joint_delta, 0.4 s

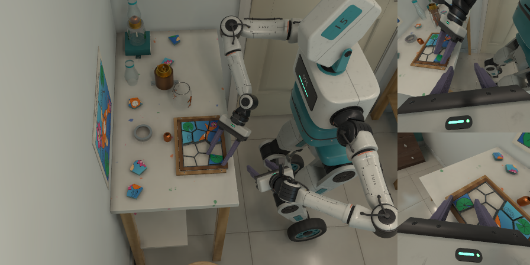R joints 91 17 -117 113 -152 51 87, 474 77 834, 55 46 -70, 65 -76 1, 66. L joints 27 90 -42 129 -56 45 -63, 338 183 907, 13 -75 -64, -99 -17 0, 65. Torso joints 319. Base. Camera 737 962 2433, -11 -53 -84, -98 18 2

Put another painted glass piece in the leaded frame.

R498501500501496501501515 B500500500
